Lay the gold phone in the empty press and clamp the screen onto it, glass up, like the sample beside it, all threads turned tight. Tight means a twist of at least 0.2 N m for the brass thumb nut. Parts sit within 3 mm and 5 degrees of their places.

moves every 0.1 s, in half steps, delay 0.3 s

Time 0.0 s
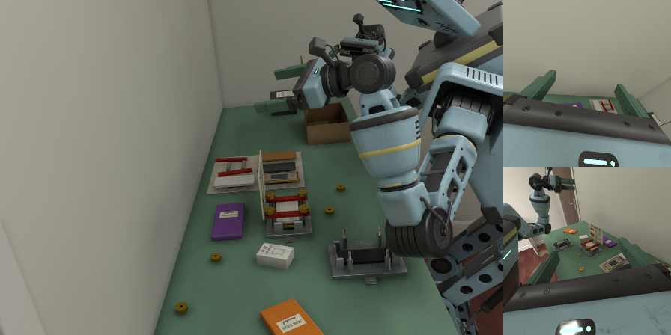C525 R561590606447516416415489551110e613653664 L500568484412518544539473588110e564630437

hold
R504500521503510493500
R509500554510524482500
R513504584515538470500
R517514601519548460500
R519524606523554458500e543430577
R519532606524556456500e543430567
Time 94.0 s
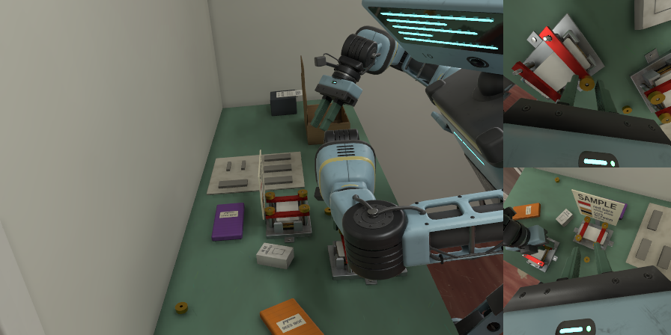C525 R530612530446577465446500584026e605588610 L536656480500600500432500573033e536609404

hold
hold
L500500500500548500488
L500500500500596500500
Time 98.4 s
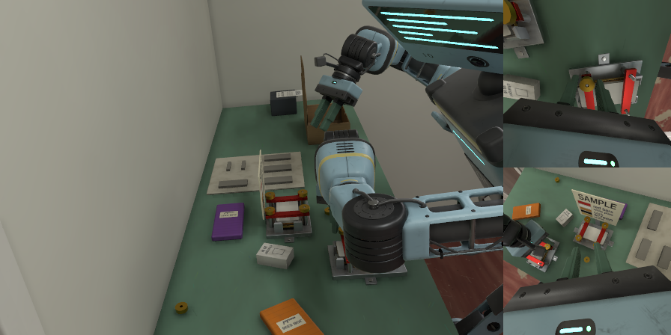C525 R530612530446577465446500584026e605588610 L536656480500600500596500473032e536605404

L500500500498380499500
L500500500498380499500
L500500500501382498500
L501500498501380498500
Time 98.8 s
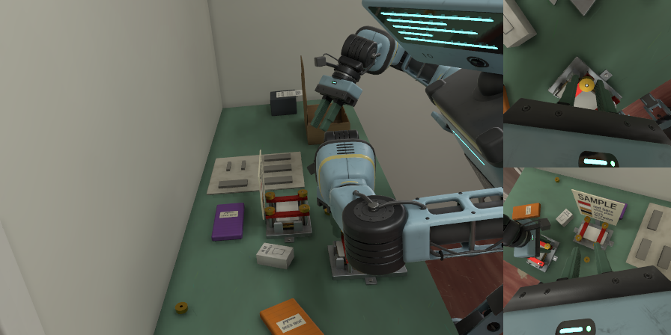C525 R530612530446577465446500584026e605588610 L536656480500600500582500557032e536606403

L500500500498380499500
L500500500498382499500
L500500500500382500500
L500500500501380498500
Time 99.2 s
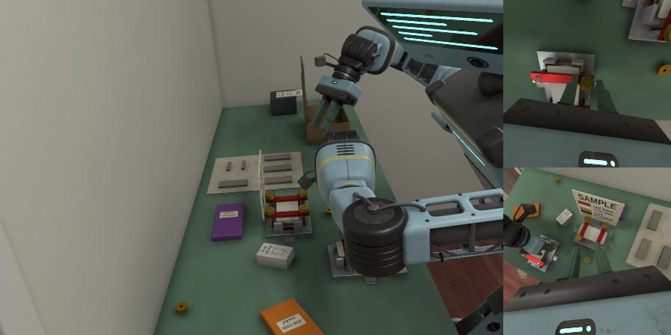C525 R530612530446577465446500584026e605588610 L536656480500600500507500600032e536607403

L500500500499380497500
L500500500498390499500
L500500500500430500500
L500500500500474500500
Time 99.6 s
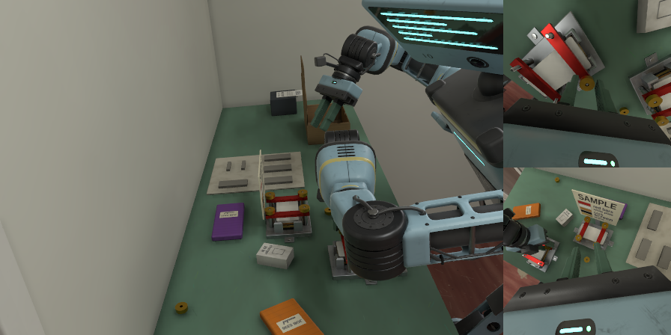C525 R530612530446577465446500584026e605588610 L536656480500600500428500569032e536609403

L500500500
L500500500500500500500
L500500500
L500500500500508500482
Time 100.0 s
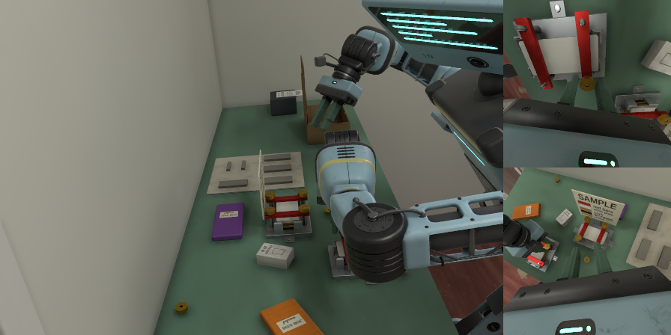C525 R530612530446577465446500584026e605588610 L536656480500600500406500533032e537610404

L500500500500546500500
L500500500500588500500
L500500500500610500500e499488497
L500500500502612501500
L500500500502612501500
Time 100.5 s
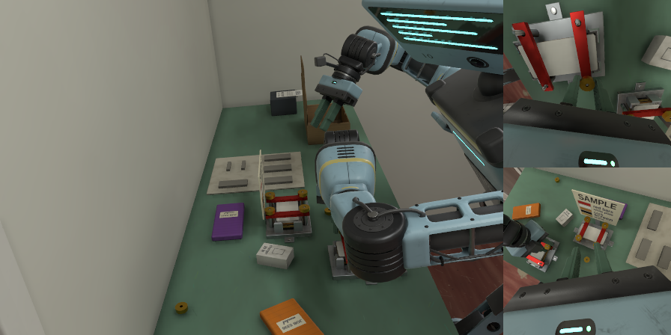C525 R530612530446577465446500584026e605588610 L536656480500600500411500546026e537610404

L500500500501612503500
L499500502501612503500
L499500502502612501500
L499498502502612501500
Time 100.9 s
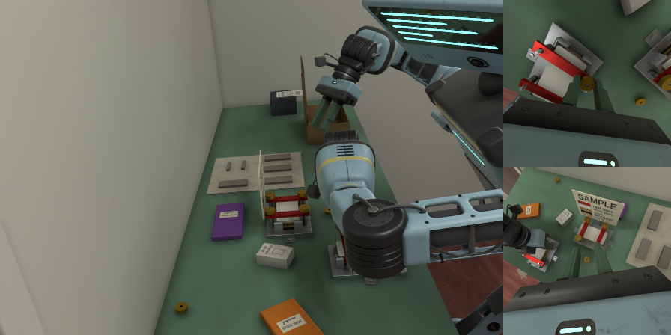C525 R530612530446577465446500584026e605588610 L536656480501600500473500596026e536608403

L499498502502612501500
L501498503502612501500
L501498503502612501500
L501498503502614501500
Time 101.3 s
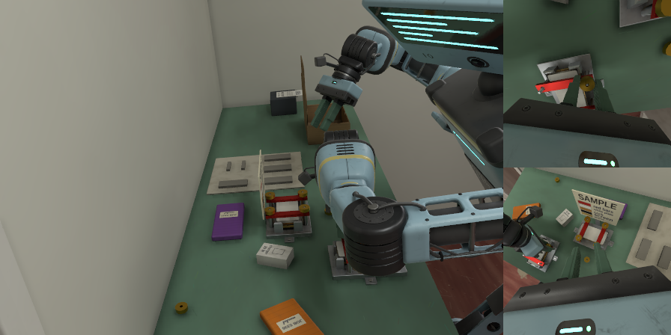C525 R530612530446577465446500584026e605588610 L536656480500600499553501585026e536607404

L501498503502614501500
L501498503502614501500
L501498503502612501500
L501498503502612501500
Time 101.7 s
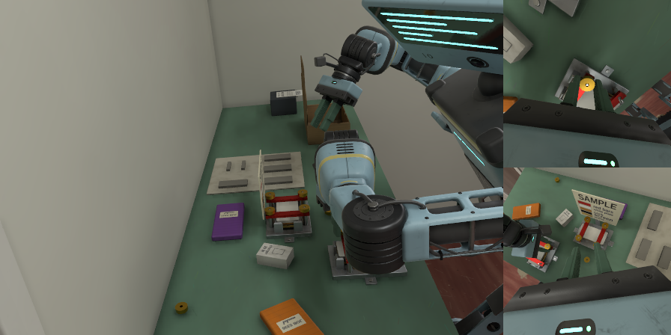C525 R530612530446577465446500584026e605588610 L536656480500600499598500518026e536606404

L501498503502612501500
L501498503502612501500
L501498503502610501500
L501498503502594501500
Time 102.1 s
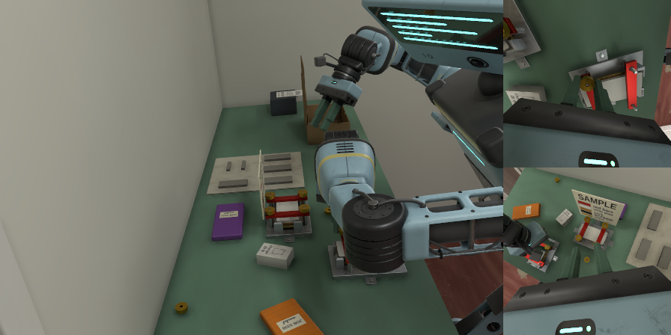C525 R530612530446577465446500584026e605588610 L536656480500600499579499439026e536605404

L501498503503574499500
L502498501503568499500
L500500500500486500500
hold
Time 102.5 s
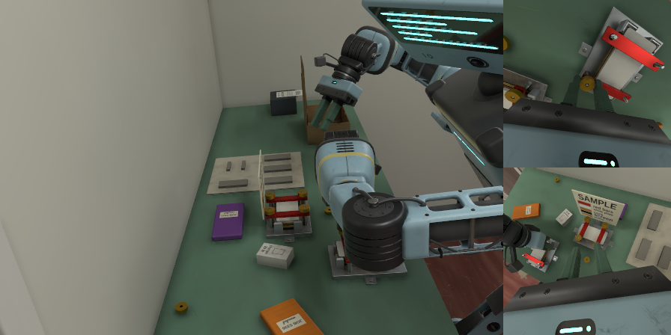C525 R530612530446577465446500584026e605588610 L536656480500600499508499400026e536605404

hold
hold
hold
L499500502499520502500
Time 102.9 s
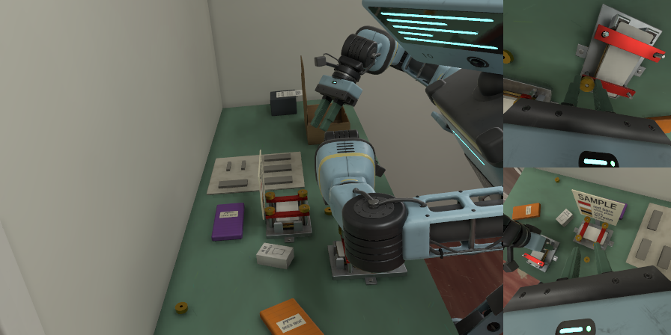C525 R530612530446577465446500584026e605588610 L536656480500600500507500400024e536605403

L499500502499538502500
L499500502500530500500
hold
hold
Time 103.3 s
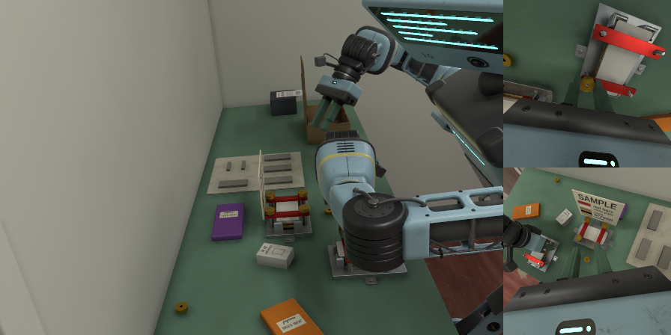C525 R530612530446577465446500584026e605588610 L536656480500600499498499400024e536605404

L499500502500528500500
L499500502500552500500
L499500502500540500500
hold
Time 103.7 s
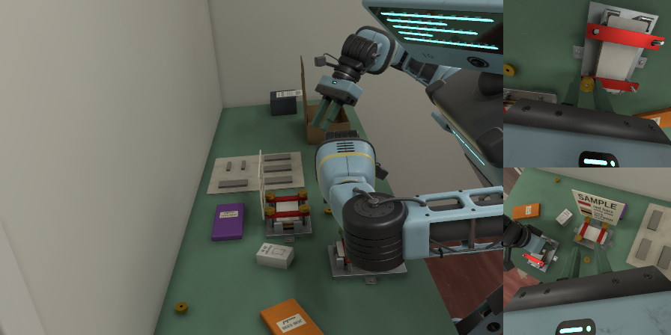C525 R530612530446577465446500584026e605588610 L536656480500600499487499401024e536605404

L499500502500506500500
hold
hold
L499500502502502501510
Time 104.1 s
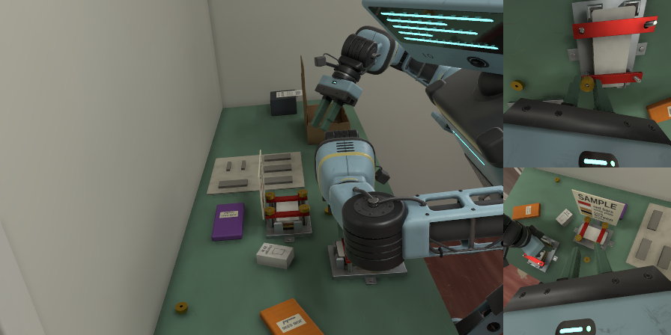C525 R530612530446577465446500584026e605588610 L536656480500600499466499406024e536605404

hold
L500500500500502500500
hold
hold
hold
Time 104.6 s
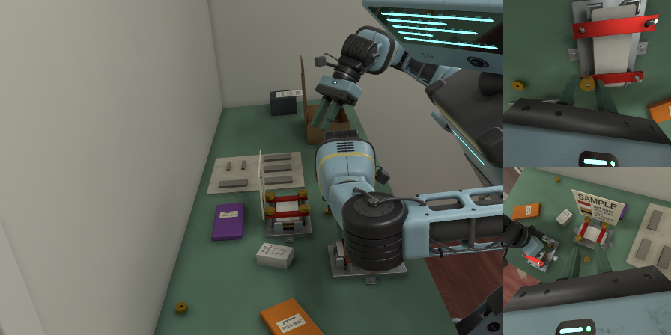C525 R530612530446577465446500584026e605588610 L536656480500600500465499406034e536605404

L500478500
L494458498501496498504
L470464485499470493500
L440484467497440488500
L420494459499416482500
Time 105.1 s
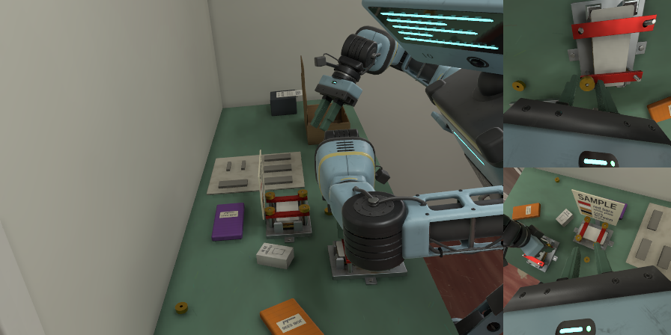C525 R530612530446577465446500584026e605588610 L536655480500600499465499406034e536604404

L414500456502404479500
L415504459505400478500
L417504464509398480500
L419504467514396482500e505510459
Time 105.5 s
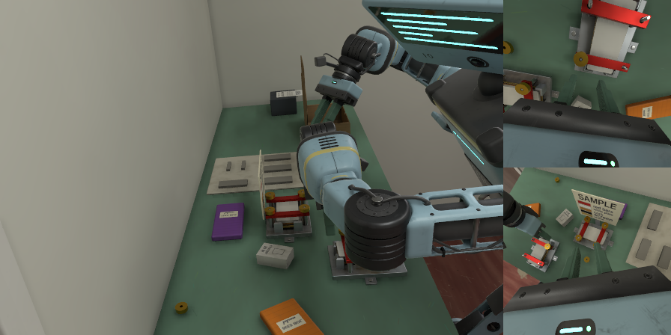C525 R530612530446577465446500584026e605588610 L525649475508600500504500400038e536602400

L418504469517396486500
L416504468520396489500
L416504468522396494500
L412504466522394499500
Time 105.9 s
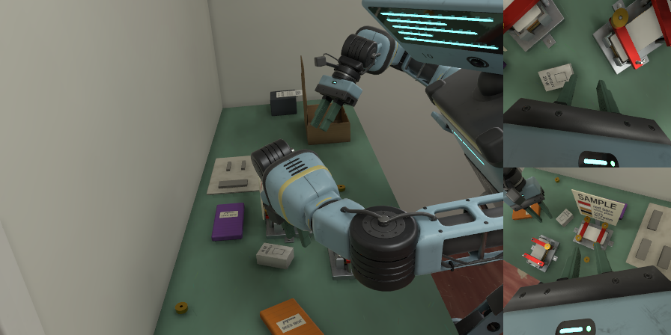C525 R530612530446577465446500584026e605588610 L507650467518597518572500430038e537605392

L410504465523396501500
L407504462524396506500
L405506459519396511500
L404508456518398514500
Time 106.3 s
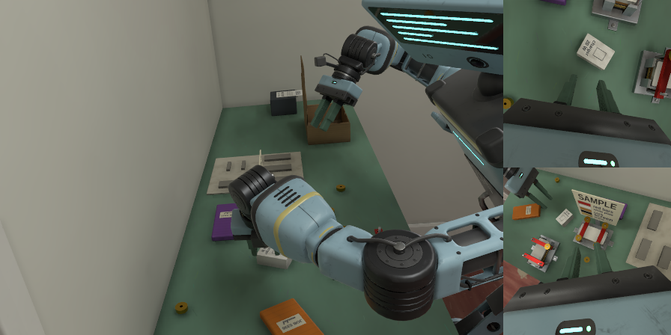C525 R530612530446577465446500584026e605588610 L489651460499591541600500502038e540609380

L404508454514402517500
L404514450512406518500
L409518449507412518500
L435530463503436514500
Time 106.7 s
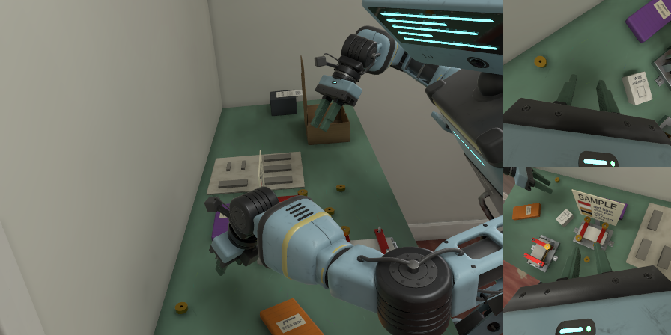C525 R530612530446577465446500584026e605588610 L468652451461583539571500571038e542611374

L465536480500464509500
L487526490498484504500
L497508497
hold
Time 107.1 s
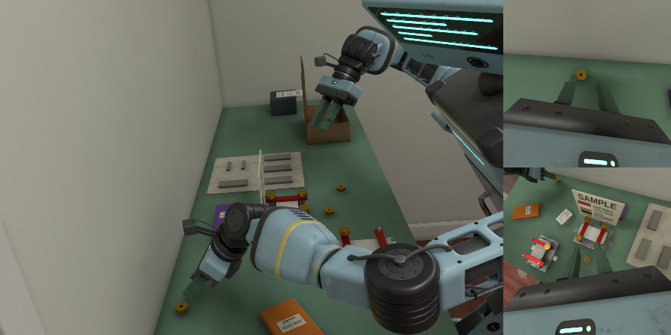C525 R530612530446577465446500584026e605588610 L450656442435575512517499599038e540614381

hold
hold
L491510500500494500500
L482522501500486500500
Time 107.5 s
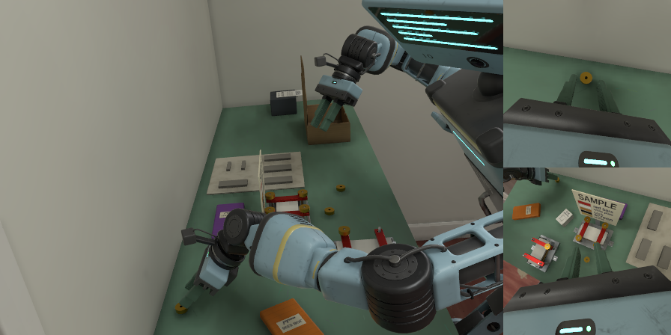C525 R530612530446577465446500584026e605588610 L448659440433574507510500599038e540616383

L480530502
L480532502
L485524500
L492512499500500500482
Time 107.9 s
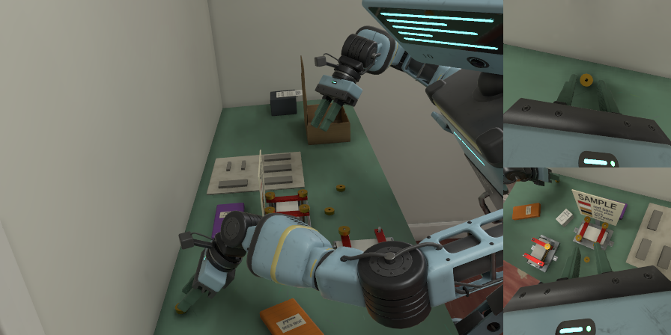C525 R530612530446577465446500584026e605588610 L445662441433574503504500600038e539617386

L497504501
hold
hold
hold
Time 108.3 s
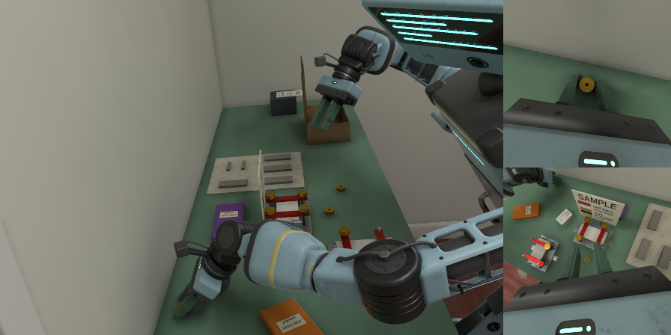C525 R530612530446577465446500584026e605588610 L443667441433574503504500600028e539619391

hold
L500478500e498482495
L503452499
L511422496505504498500
L527410492511510494500
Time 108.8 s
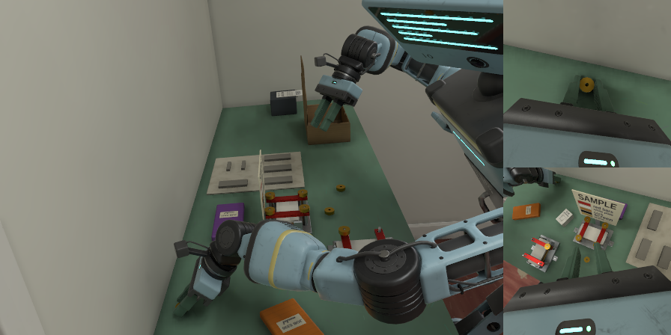C525 R530612530446577465446500584026e605588610 L443667441433574503504500600026e539619391

L557408479515514491500
L588424468518516488500
L606450461520516489500
L611474461518516488500e556496391
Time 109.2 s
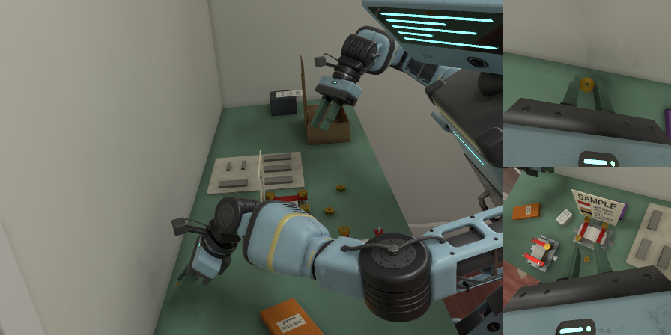C525 R530612530446577465446500584026e605588610 L447650440435576510509495599026e539612384

L592498468513512490500
L564508478508508492500
L533510490504504495500
hold
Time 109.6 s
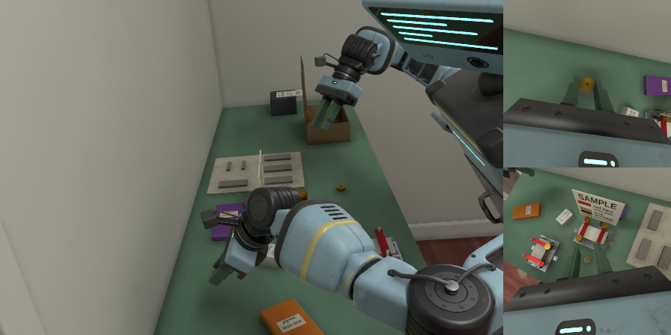C525 R530612530446577465446500584026e605588610 L469641431443578526519481596026e548609361

L502502501
L500500500
hold
B493497496
B482493488
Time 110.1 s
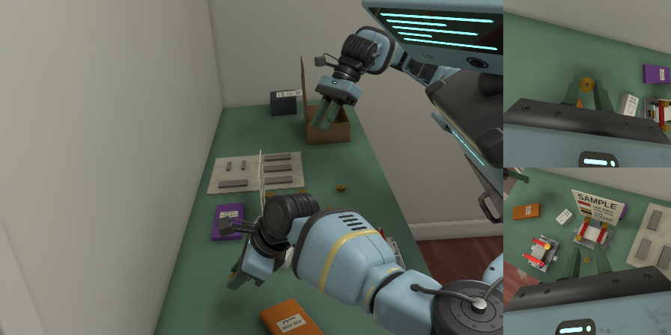C525 R530612530446577465446500584026e605588610 L475642429446579530521478595026e553610354

B470489480
B458485473
B449481467
B443479463
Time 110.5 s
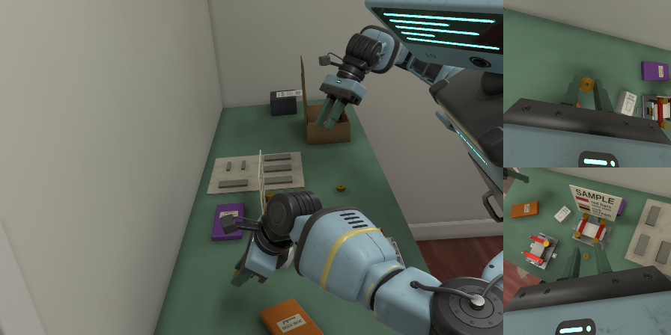C525 R536612534446577466448500585026e610588611 L479643434447579531523478595026e555610356

B441479462
B442479462
B445480464
B451482468
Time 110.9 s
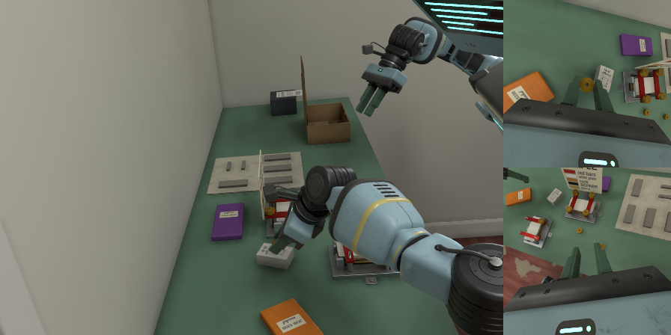C525 R567612552443577472457500590026e645588620 L500642458450579536532478592026e566610371

B460485474
B471489481
B484494489
hold
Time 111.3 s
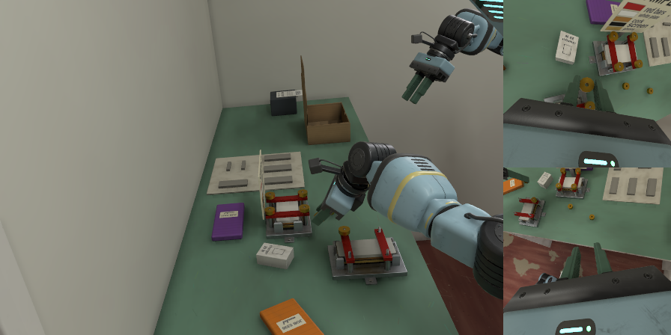C525 R600612566440577478466500594026e687588626 L524642480454579541541478588026e580610387

hold
hold
hold
hold
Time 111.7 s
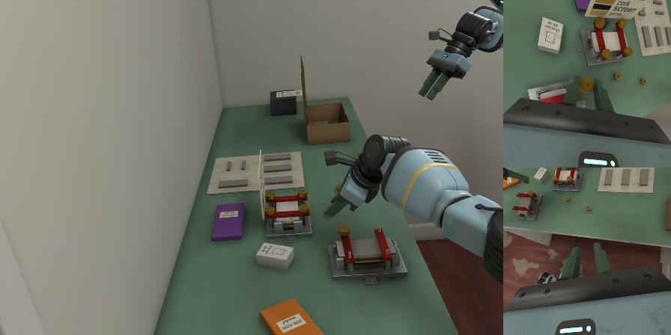C525 R609612569439577480469500595026e701588627 L530642485455579542544478587026e586610392

hold
hold
L526496474496504505500
L556490446493510510500
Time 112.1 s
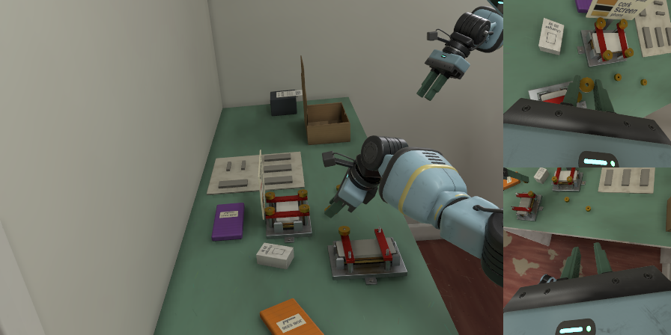C525 R608612568439577480469500595026e700588626 L530642485455579542544478587026e586610392

L578494421492514514500
L587504411488518517500
L588514412486520518500
L585520419488518517500e581486409
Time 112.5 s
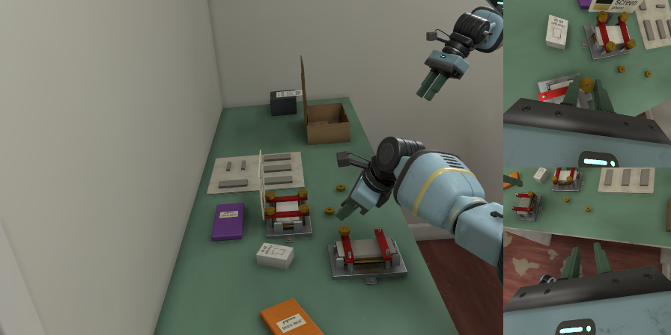C525 R608612569439577480469500595026e701588627 L537641477453577542549483586026e589609385

L567524435493514512500
L545524456495510507500
L522518479
L507506494
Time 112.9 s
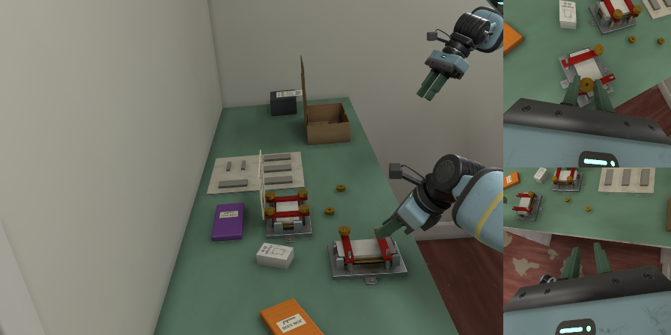C525 R608612568439577480469500595026e701588626 L557645457448574542562498579026e608607360

L501502498500500500500
L500500500
hold
L497500503
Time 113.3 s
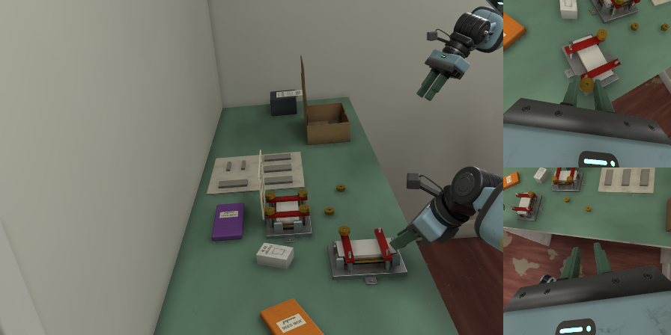C525 R608612569439577480469500595026e701588626 L559647454448574543563500577026e611607358

L484506511
L474512519
L477514518499500502500
L484512513
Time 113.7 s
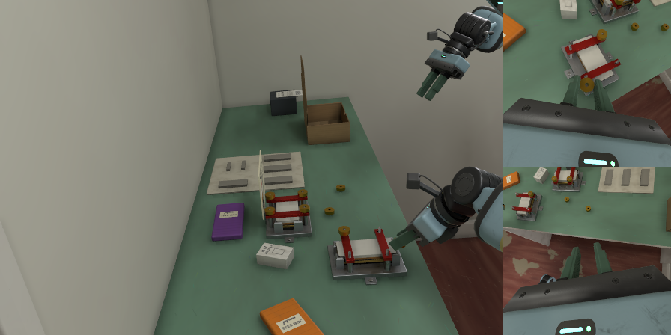C525 R608612568439577480469500595026e701588626 L559647455448574543563500577026e611607358

L492510508
L497510503
L500514500
L501516498
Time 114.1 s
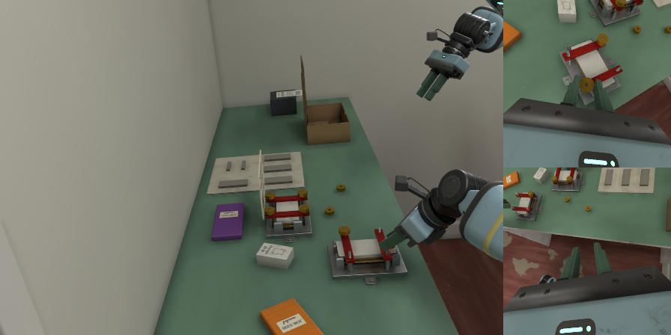C525 R608612568439577480469500595026e700588626 L555650458448574543563500577026e607609361

L501516498
L500512500
L500508500
hold
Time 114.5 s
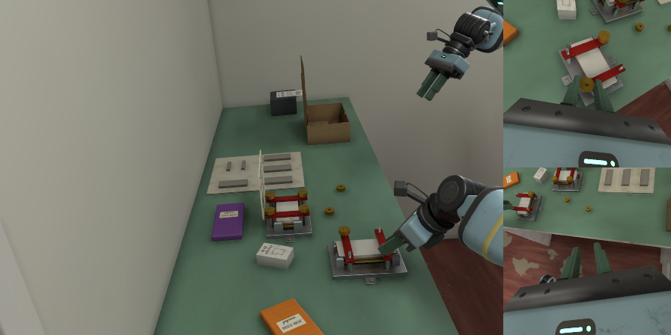C525 R608612568439577480469500595026e701588626 L554653458448574543563500577026e607611362

hold
L500500500500500500500
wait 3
L500500500500500500510
hold
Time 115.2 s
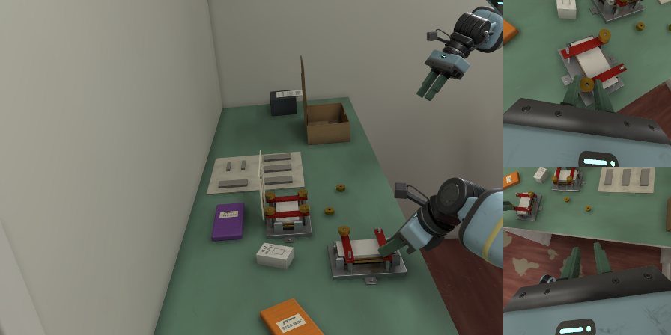C525 R608612568439577480469500595026e701588626 L554654458447573543563501577026e607611362

hold
hold
L498502499493494491500
L498508499479482469500
L498510499468468449500
